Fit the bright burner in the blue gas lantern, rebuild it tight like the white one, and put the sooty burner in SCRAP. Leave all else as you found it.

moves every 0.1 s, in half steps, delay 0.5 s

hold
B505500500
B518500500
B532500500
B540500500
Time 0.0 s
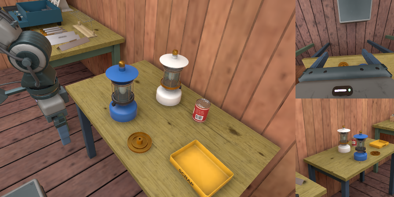C540 R444605343500600500436500577110e376494324

B536500500
B521500500
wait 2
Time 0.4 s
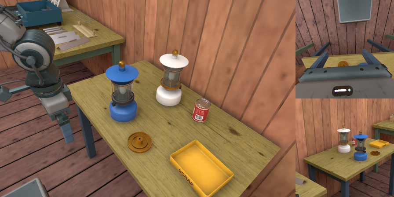C540 R446605344500600500436500577110e378494326

hold
hold
hold
R500498502500500500460
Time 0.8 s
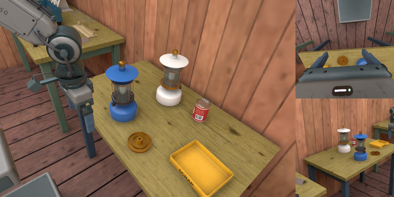C540 R457605354499600500436500577110e389494335

R503496511500504500500
R508490525500508500500
R514480549500518500500
R519472571500526500500
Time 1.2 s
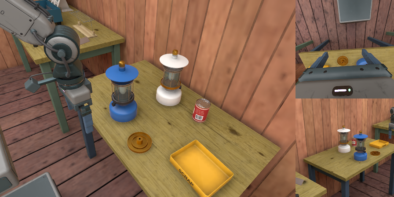C540 R457605353500600500436500577110e389494335

R524466586500530500500
R527462596500532500500
R528460600500536500500
R528458600500536500500
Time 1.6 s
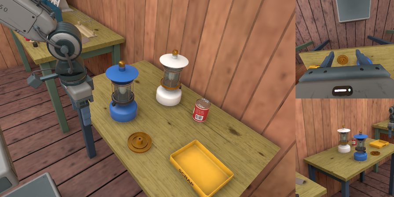C540 R458603357500600500440500580070e389494335

R528458600500536498500
R528460600500536498500
R528460600502536500500
R528462600502534500500
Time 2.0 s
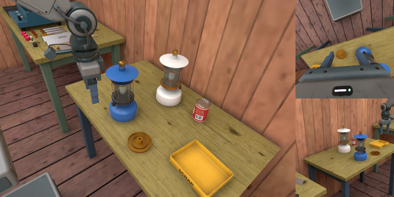C540 R463596375500600500459500591070e393495340

R526464591500532498500
R523468582500528498500
R516476558500520500500
R510486535500512500500
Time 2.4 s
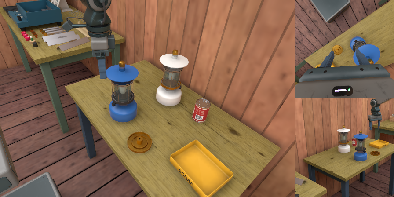C540 R468587397500600499485500599070e400498347

R504494516500506500500
hold
hold
hold
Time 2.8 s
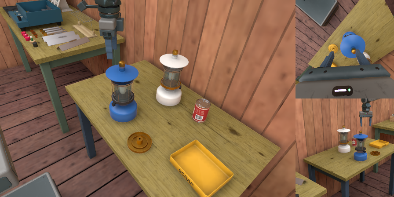C540 R473579415500600500507500600070e408504357

hold
R504502501500524498475
R505506503500550498500
R507512506502576500500
R508516508502594500500
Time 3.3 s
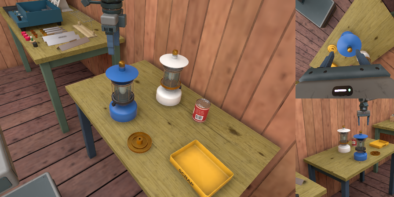C540 R474578418500600499511501599070e410506361

R510518509500604500500
R508516508500606500500
R509516506500606498500
R511516507500606498500
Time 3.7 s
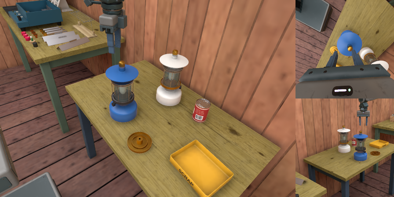C540 R475579419500600500534500594045e410506362

R510516509500606498500
R510516509500606498500
R508516508500606498500e501512519
R509516506502600499500e502510517
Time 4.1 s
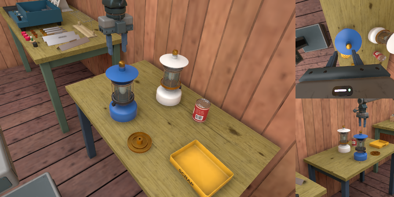C540 R477583420500600500589500545045e410508366

R507510504502578500500
R501504502500550500500
R500502502500524500500
R500500500500508500500
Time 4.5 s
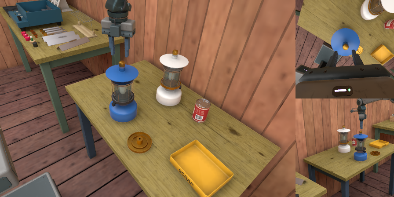C540 R479586422500600499595500470045e409510372

hold
hold
hold
R500512500
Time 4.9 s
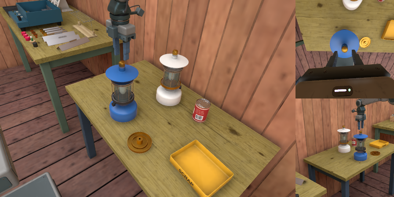C540 R480588423500600500569500428045e409512375

R500524500
R500536500
R500540500
R500530500
R500514500
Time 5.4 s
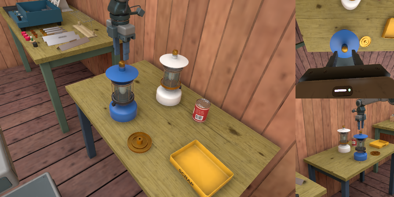C540 R480588423500600500568500427045e409512375

hold
R500500500
R500500500500500500460
R500500500500500500460
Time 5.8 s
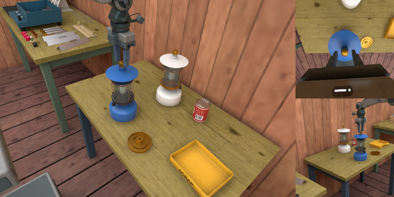C540 R480596423500600500568500427045e410513376

R500500500500500500470
hold
hold
R500504500
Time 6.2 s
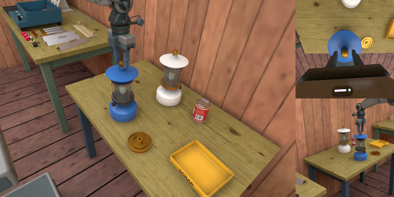C540 R480597423500600500568500427044e410514377

R500510500
R500512500
R500516500500496500500
R500516500500470500500
R500516500500440500500
R500516500500424500500
R500516500498420500500
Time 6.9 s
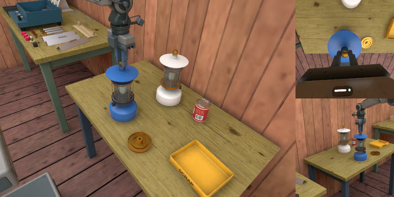C540 R480597423500600500568500427025e410514377

R500516500498420501500
R500516500498426501500
R500516500498452500500
hold
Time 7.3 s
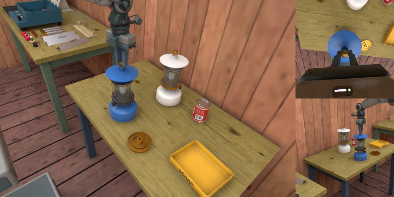C540 R480597423500600500582500442025e411513376

hold
hold
R500510500498452501500
R500504500498402501500
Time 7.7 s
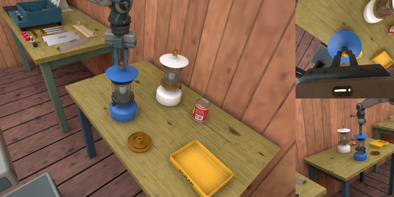C540 R480597423500600500600500494025e413513373

R500504500498380501500
R500504500498376501500
R500504500498376501500
R500504500498376501500
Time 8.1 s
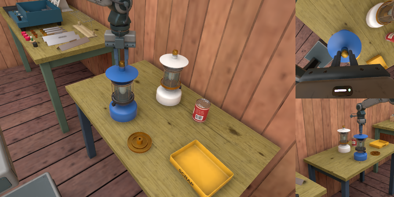C540 R480597423500600501600500502025e413513373

R500504500498376501500e524504477
R500504500498376501500
R500504500498376501500
R500504502498376500500
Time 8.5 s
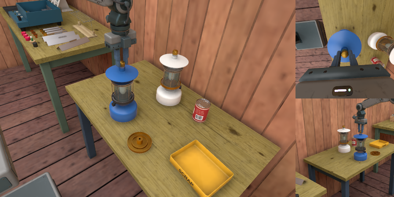C540 R480597423500600501570499571025e416513369

R500504500496374499500
R500504502496374499500
R500504500498376500500
R500506500498376500500
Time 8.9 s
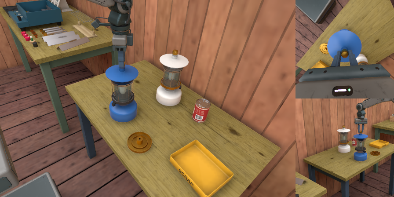C540 R480596423500600501489499599025e420513364

R500506502498376500500e526512480
R500506502498376500500
R500506502498376500500
R498506501500376500500
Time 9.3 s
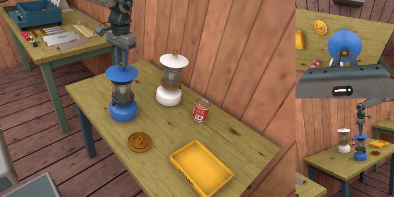C540 R480596423499600501415499553025e424514360

R498506501500376500500
R498506501500374500500
R498506501500374500500
R498506501500376500500e531524477
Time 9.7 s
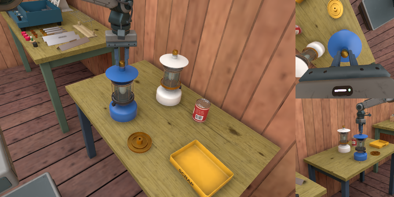C540 R480596423499600500405499468025e429516356

R498506501500376502500
R498508501500384502500
R497506503500424500500
hold
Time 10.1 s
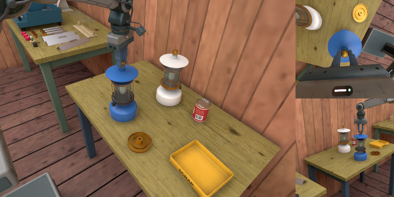C540 R480596423500600500465500406025e433518352

R497508503500494502500
hold
hold
R500500502500500500500
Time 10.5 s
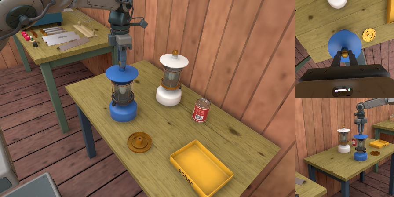C540 R480596423500600500549500413025e439523347

hold
hold
hold
R500500500
hold
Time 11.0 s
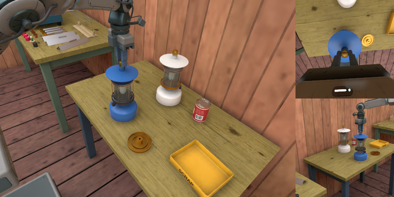C540 R480596423500600500560500420025e440523347

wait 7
R500500500500500500510
R500500500500500500508
hold
hold
R500502500500522500500
R498504501500568500500
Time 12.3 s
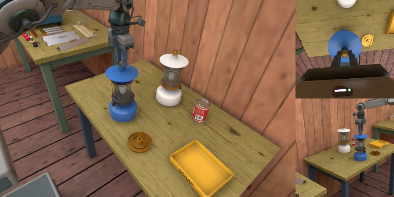C540 R481596423500600500560500420025e439523346

R498504501500604500500
R500502502500618500500
R500500500500622500500
R500500500500622498500
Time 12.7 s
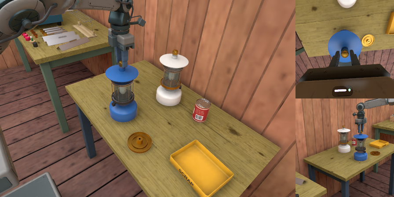C540 R480596423500600500560500420033e439523346

R500500498500620498500
R500498498500620500500
R500498500500622500500e483492518
R500498500500622500500
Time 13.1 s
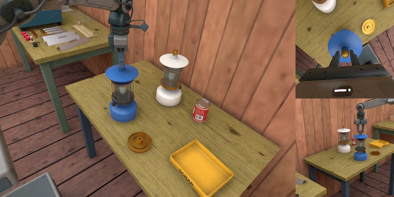C540 R480597423500600500500500400033e436520350

R500500500500620500500
R500500500500620500500
R500500500500622498500
R500500498500622498500
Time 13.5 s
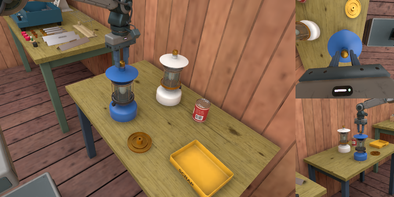C540 R480597423500600500423500436033e430517354

R500498500500620500500
R500498500500620500500
R500498500500622500500
R500500500500622500500
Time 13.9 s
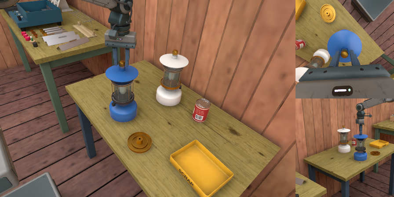C540 R480597423499600500402499519033e426515358

R500500500500620498500
R500500498500620498500e486498515
R500498498500622498500
R502500499500622500500
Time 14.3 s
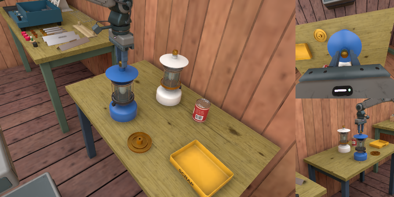C540 R480597423500600500443500582033e421513363

R500500502500620500500
R500500500500620498500
R500498500500622498500
R500498500500622498500
